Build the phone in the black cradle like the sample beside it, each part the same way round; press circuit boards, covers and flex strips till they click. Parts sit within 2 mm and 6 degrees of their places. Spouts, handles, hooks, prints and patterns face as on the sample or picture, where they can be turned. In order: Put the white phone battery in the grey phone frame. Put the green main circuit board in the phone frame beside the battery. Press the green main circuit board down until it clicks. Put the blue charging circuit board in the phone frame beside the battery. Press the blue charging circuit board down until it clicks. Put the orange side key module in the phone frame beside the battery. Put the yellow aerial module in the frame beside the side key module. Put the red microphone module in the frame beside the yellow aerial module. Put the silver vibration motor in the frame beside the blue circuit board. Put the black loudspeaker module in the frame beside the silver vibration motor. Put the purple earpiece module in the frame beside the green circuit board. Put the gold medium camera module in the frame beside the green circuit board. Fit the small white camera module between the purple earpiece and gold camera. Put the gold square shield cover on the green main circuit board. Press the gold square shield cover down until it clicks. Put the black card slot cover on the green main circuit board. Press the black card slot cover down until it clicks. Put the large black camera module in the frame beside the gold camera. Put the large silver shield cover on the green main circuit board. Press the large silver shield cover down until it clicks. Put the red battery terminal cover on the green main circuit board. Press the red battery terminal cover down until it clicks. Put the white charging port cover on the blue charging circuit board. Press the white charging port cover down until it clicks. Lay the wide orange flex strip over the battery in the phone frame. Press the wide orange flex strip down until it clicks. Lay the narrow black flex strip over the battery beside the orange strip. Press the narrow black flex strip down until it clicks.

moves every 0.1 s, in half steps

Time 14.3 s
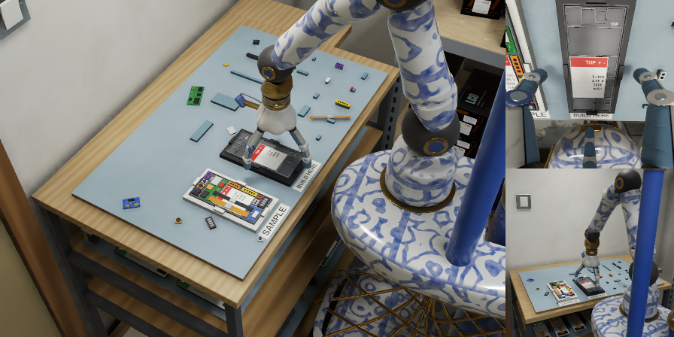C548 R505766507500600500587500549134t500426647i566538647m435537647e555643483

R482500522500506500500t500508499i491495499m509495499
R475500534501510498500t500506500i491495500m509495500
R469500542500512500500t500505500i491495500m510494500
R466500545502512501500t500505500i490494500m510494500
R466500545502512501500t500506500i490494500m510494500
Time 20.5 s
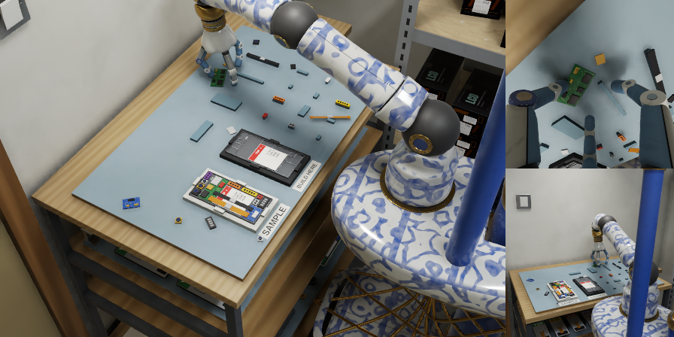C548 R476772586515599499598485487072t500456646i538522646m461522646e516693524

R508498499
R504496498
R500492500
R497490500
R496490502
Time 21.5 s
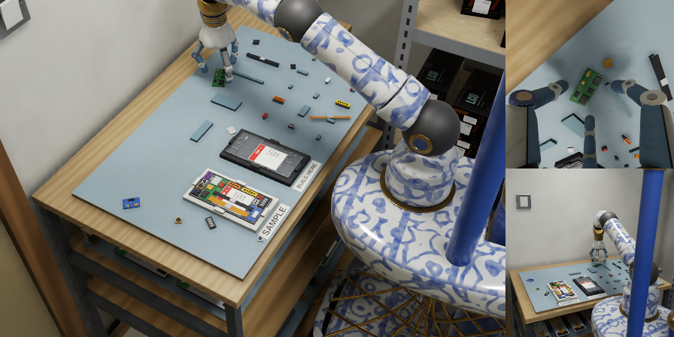C548 R471769587503600501599497487072t500456646i538522646m461522646e518688523

hold
hold
hold
R500498500
R503496500498500499500
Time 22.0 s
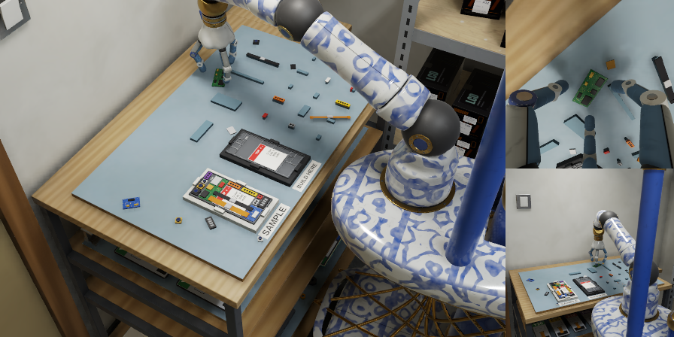C548 R471769587501600501599499487072t500456646i538522646m461522646e518687523

R517498498497500487500
R528502497496500479500
R525504497498500480500
R515506497497500487500
R507504498
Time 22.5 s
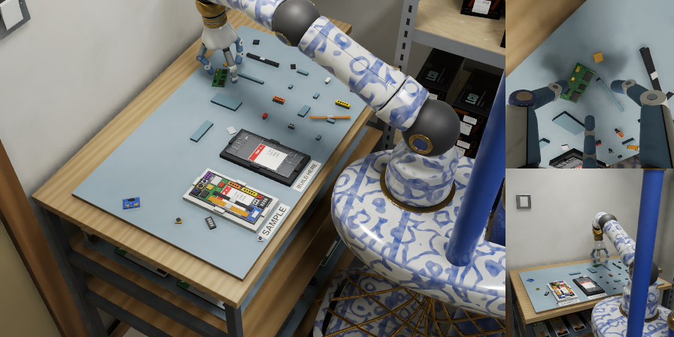C548 R476770586514599499598486487072t500456646i538522646m461522646e517691524

hold
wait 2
R500502500
R500504500
R500508500
R500510500
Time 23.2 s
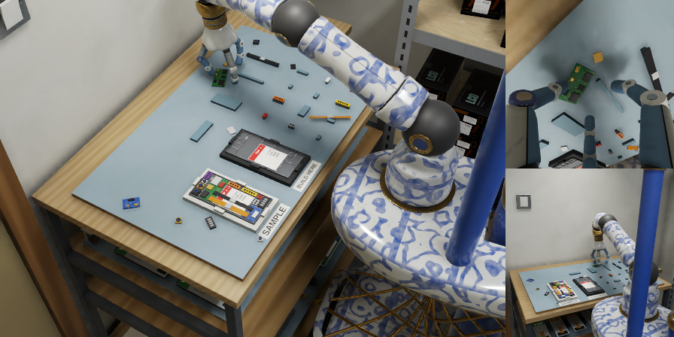C548 R476771586514599499598486487072t500456646i538522646m461522646e516692524

R500508500
R500504500
R504502498
R508502499
R510500498
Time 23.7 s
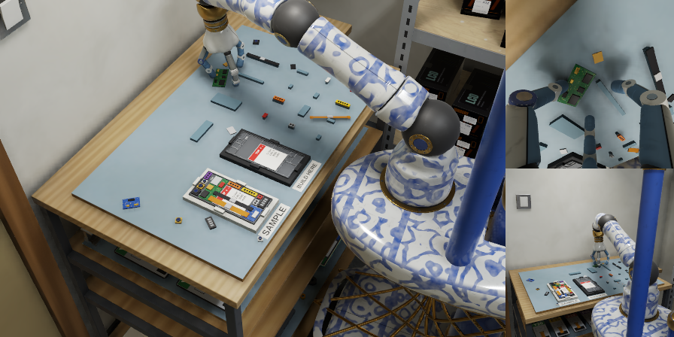C548 R477772586514599499598486487072t500456646i538522646m461522646e516692524

R508498499
R503494500
R499492502
R497490500
R497490500
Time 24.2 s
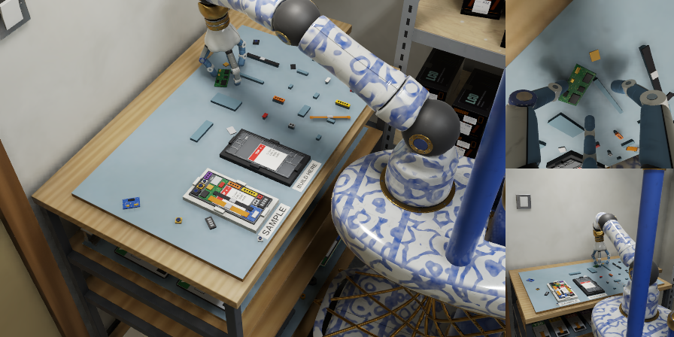C548 R478771586514599499598486487072t500456646i538522646m461522646e517690524

R489490501502500507500
R479492504503502515500
R475494503502502520500
R477496502503500518500
R487498503501500511500
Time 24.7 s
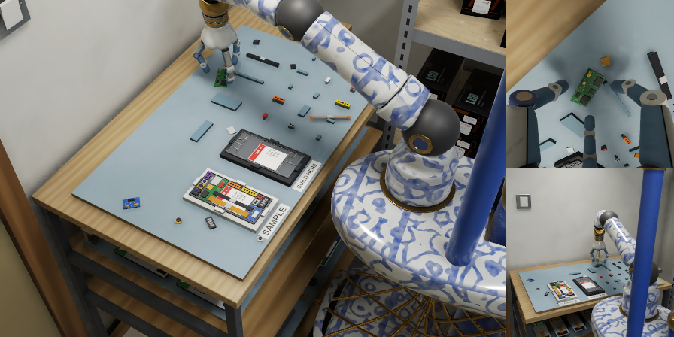C548 R473769587503600501599497486072t500456646i538522646m461522646e518687523

hold
hold
hold
hold
R498498499503500500500
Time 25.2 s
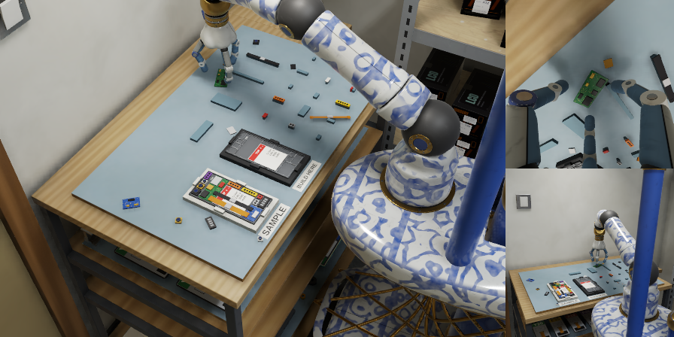C548 R472769587501600501599499486072t500456646i538522646m461522646e519687523

R485500496513498506500
R472500493521498509500
R475502493519498508500
R487504497512500504500
R496504499
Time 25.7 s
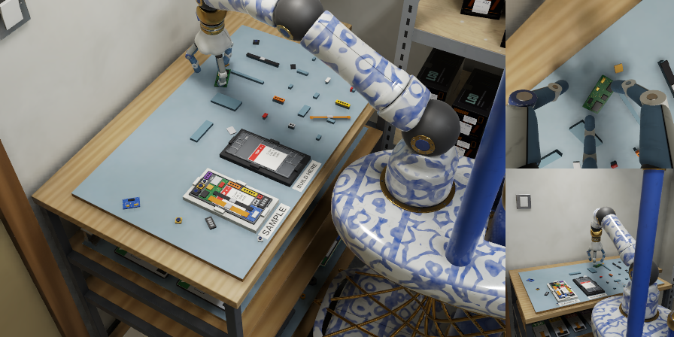C548 R467770586495599513599506487072t500456646i538522646m461522646e517682516

hold
hold
R500502500
R500506500
R500508500
R500508500
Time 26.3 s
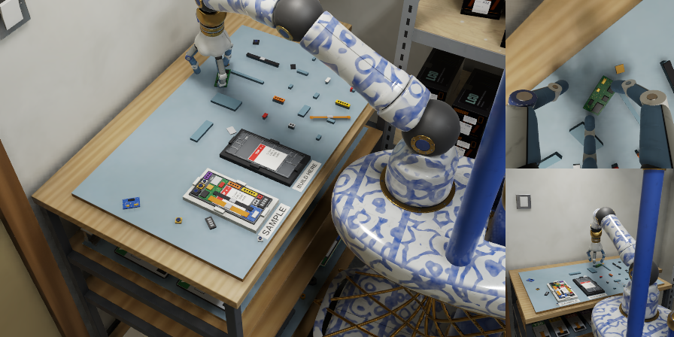C548 R467771586495599514599506487072t500456646i538522646m461522646e517682516

R500508500
R502506501
R502502504
R501500508
R501500511
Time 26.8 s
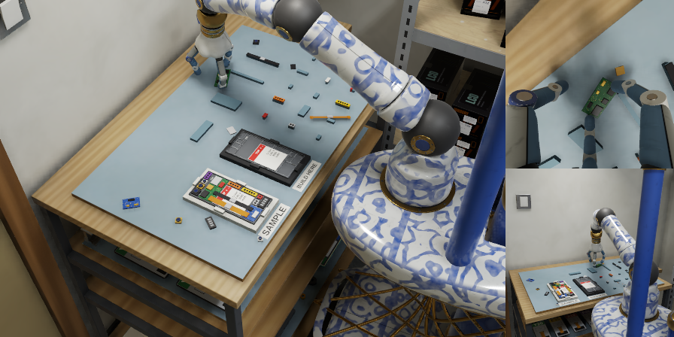C548 R467772587495599514599506487072t500456646i538522646m461522646e517684517

R502500510
R500496503m501500500
R500492497
R498490496
R501488498
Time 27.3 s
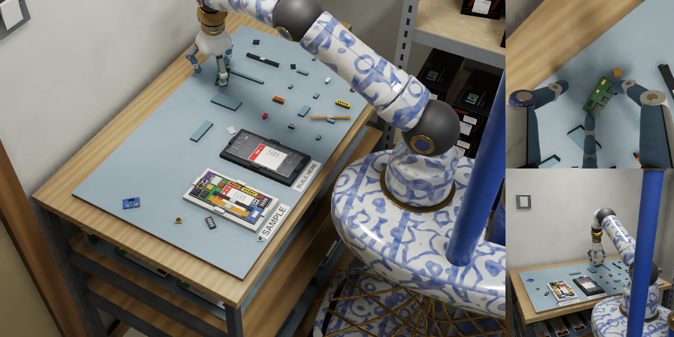C548 R467771588495599513599506487072t500456646i538522646m462522646e517683518

R510490500493500497500
R522490502485500493500
R524496502482500493500
R523498500484500495500
R516500500
